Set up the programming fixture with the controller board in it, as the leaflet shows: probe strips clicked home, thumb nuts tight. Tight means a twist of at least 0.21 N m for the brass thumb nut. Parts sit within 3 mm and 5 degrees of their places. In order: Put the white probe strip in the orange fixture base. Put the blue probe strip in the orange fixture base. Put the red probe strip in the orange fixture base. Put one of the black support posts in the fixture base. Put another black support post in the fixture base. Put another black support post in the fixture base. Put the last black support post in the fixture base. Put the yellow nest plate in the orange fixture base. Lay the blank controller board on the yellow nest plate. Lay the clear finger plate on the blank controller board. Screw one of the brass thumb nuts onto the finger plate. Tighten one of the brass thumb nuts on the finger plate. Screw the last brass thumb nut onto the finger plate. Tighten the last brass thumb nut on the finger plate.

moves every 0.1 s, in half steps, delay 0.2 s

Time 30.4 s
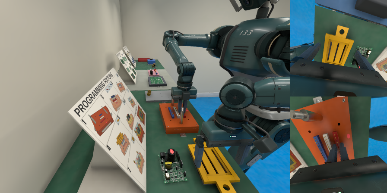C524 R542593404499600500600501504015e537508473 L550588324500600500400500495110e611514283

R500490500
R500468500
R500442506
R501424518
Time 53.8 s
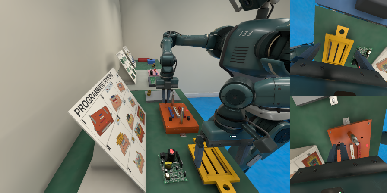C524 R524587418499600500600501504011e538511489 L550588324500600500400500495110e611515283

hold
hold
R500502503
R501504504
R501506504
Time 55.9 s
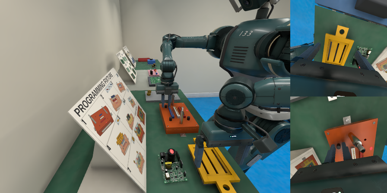C524 R525591419499600500600501504021e538513490 L550588324500600500400500495110e611515283

R492454572500500500504
R490476593
R498494605e540486590
R514500606
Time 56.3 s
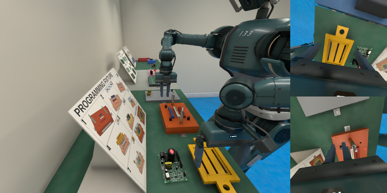C524 R523579433499600500600501504025e542506504 L550588324500600500400500495110e611515283

R527500605
R536500604
R544500600
R549500597503500500500
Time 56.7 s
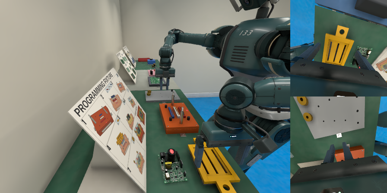C524 R527579456499600500600501504025e555505524 L550588324500600500400500495110e611515283

R549504594
R549508594
R549518591
R547532586
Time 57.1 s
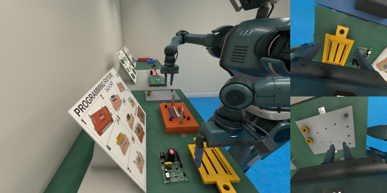C524 R538580478499600501600501504025e574508542 L550588324500600500400500495110e611515283

R536544566
R521550539
R508540514
R501520504
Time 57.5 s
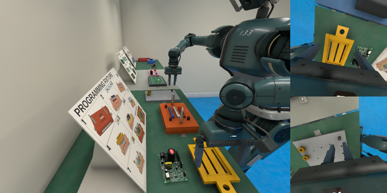C524 R546589492499600501600501504025e590513549 L550587324500600500400500495110e611515283

hold
hold
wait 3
R499498499
hold
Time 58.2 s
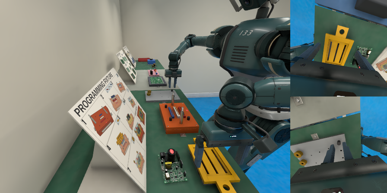C524 R546592493499600502600501504025e590514549 L550588324500600500400500495110e611515283

hold
hold
R500516500e494498500
R501530501499502499500e490500498
R501534501e487504498
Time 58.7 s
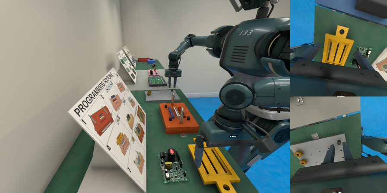C524 R546592492499600502600501504025e590514549 L550588324500600500400500495110e611514283

R500528500500500500500e492504497
R500514500
R500504500
hold
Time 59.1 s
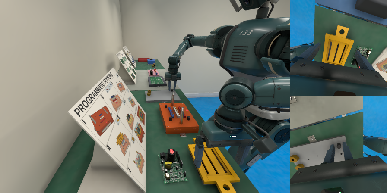C524 R546598493500600501600500504025e588514548 L550588324500600500400500495110e611514283

R500500500500500500474
hold
hold
hold
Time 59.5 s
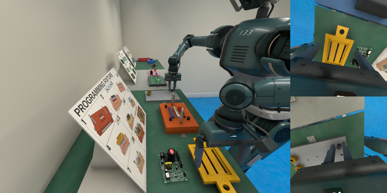C524 R546598493499600501600500504014e588514548 L550588324500600500400500495110e611514283

hold
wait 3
R500474500
R501446496
R510426482
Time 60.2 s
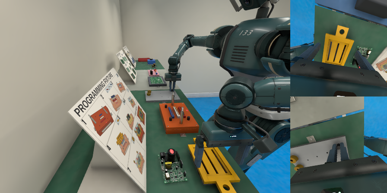C524 R546598493500600501600500504011e588514549 L550588324500600500400500495110e611514283

R522420462
R531444437
R538472416e430476471
R529490403
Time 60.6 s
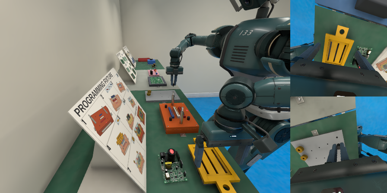C524 R549582487499600501600501504011e587511548 L550587324500600500400500495110e611514283

R516498398
R503502394
R492502397
R483500396e406488397
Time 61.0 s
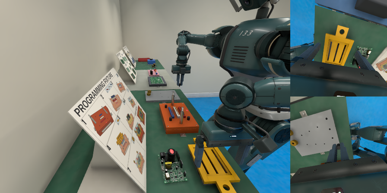C524 R554580465499600502600501504011e564507534 L550588324500600500400500495110e611515283

R478500396
R475502393
R476508398
R475518402
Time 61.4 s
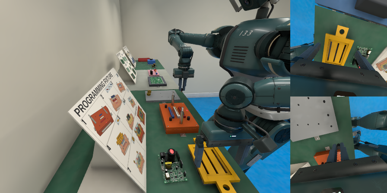C524 R551580442499600501600501504011e546505511 L550588324500600500400500495110e611515283

R475528408
R484540440
R491542473
R494528494
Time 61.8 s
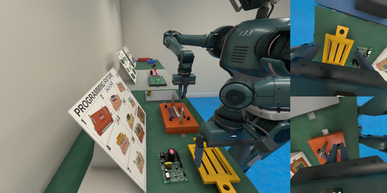C524 R546585421499600501600501504011e538510492 L550588324500600500400500495110e611515283

R499510499
hold
hold
hold
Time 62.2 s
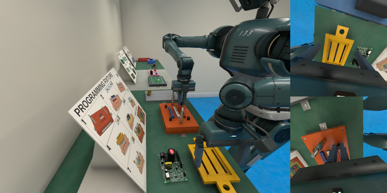C524 R545590419499600500600501504011e538513491 L550588324500600500400500495110e611515283

hold
R500502500
R499506499
R499510499
R500512500e499496496
R500512500e499502496
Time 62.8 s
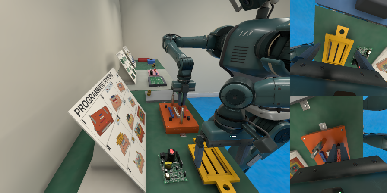C524 R545591419499600500600501504011e538513491 L550588324500600500400500495110e611515283

R499510501e501506499
R500508500
hold
hold
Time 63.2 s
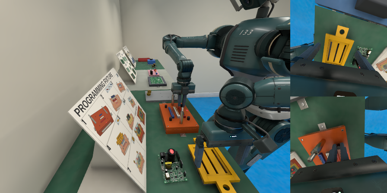C524 R545593419499600500600501504011e538514490 L550588324500600500400500495110e611515283

hold
R500500500
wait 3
R500500500500500500510
hold
hold
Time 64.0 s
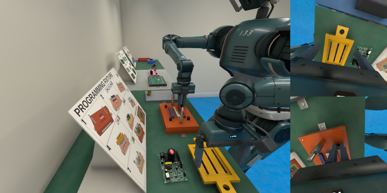C524 R545593419499600500600501504012e538514490 L550588324500600500400500495110e611515283

hold
R500498500 L500498508
R500492500 L499492531500502500500
R500484500 L501498552
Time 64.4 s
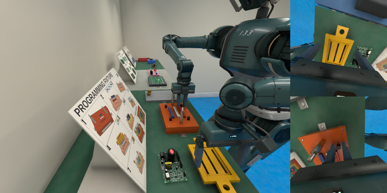C524 R545593419499600500600501504021e538514490 L550587324500600500400500495110e610515283

R500476500 L502520562500502500500
R500474500 L502542554
R500476500 L501554530
R500484500 L500546508503502500500
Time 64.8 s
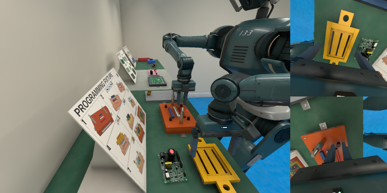C524 R545589419499600500600501504021e538512491 L550590335500600500400500496110e604514284

R500492500 L500524500
L500506500500500500500
hold
L500500500500500500460
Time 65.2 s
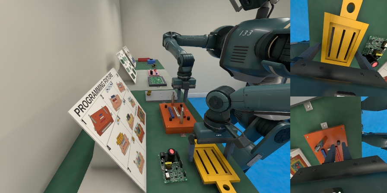C524 R545586419499600500600501504021e538510491 L550597337501600500400501497110e598515286

L500500500500500500460
L500500500500500500460
L500500500500500500490
L500500500500500500490
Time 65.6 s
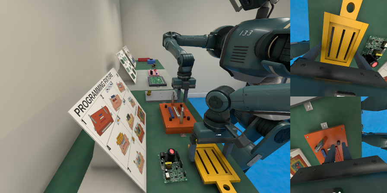C524 R545586419499600500600501504021e538510491 L550597337501600500400501497100e598515286

L500500500500500500490
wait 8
R499478501500488500518
R494450506500476500500 L500496500
R480428511500464500500 L500472500
R464420521500454500500 L499444504
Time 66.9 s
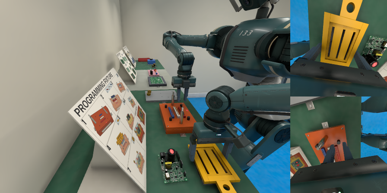C524 R545583419499600500600501510030e538509492 L550597337501600500400501497099e598515286

R447428532500452500500 L497420517
R433438540500450500500 L494406531e490472504
R421454545500450500500 L491410554
R416468548500450500500 L487424573
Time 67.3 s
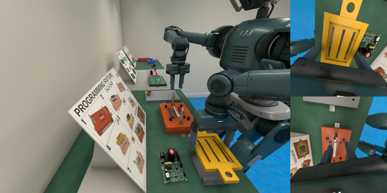C524 R534565426499600500589501546039e542501501 L549582340500600500400500497099e599512286

R411478549500450500500e511498526 L484444587
R410486551501448501500 L481460599
R410492551501448501500 L483474606
R411496552500450500500 L481486607
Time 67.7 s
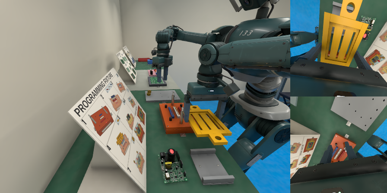C524 R515559436500600500566500575039e544501507 L546568358501600500400501497099e581504293

R410500551499450501500 L481494607
R410506551500450503500 L483496609e418478585
R411510549501452501500 L483500606
R411516549501458501500 L481502604
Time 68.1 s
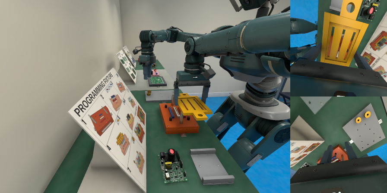C524 R496559448500600499534501594039e544504507 L542567382501600499400501497099e561500310

R413526548501474501500 L481508602
R419538545 L483514592
R427558537 L488522562
R443570527500500503500 L494526528
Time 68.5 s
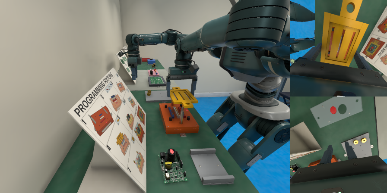C524 R478565459501600500514500599039e541508500 L538568404501600499400501497099e548500331

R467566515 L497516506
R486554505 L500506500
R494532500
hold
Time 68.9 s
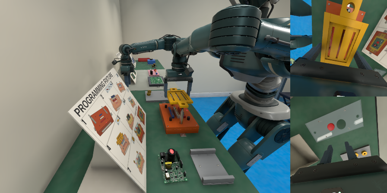C524 R470578463500600500514500599039e538516493 L537572407500600500400500497099e546502334

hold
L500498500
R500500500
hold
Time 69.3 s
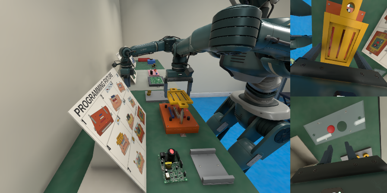C524 R469580463500600500514500599039e538517493 L537572407500600500400500497099e546502334

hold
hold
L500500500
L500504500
